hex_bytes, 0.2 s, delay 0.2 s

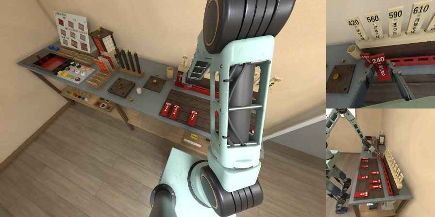R 183 564 596, 14 71 69, 98 0 -20, 41. Base. Camera 718, 0 85 53, 100 0 0

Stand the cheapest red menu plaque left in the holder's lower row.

87D7FE8B17499A386CC5A800800800
